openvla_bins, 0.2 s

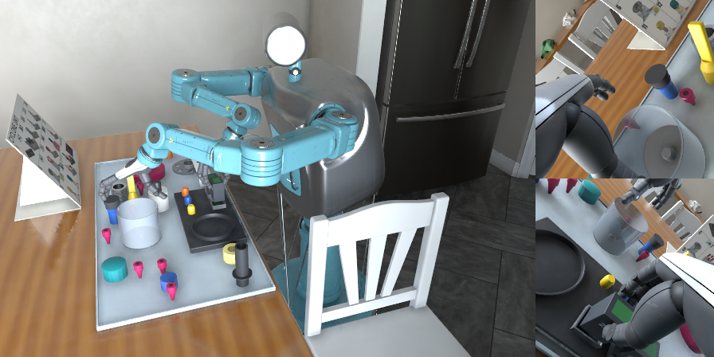R -156 12 1415, 0 87 49, -95 15 -27, 30, tips 15 22 125, 21 67 126, 4 67 126. L -361 56 1275, 0 87 49, 100 1 -3, 96, tips 15 33 110, 21 -126 110, 4 -127 111. Base. Camera 804, 0 -87 -49

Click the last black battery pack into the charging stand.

128 130 129 128 128 128 39 129 130 128 128 127 127 128 128 128 128 128 128 128 128 128 255 128 128 128 128 128 128 128 128 128 128 128 128
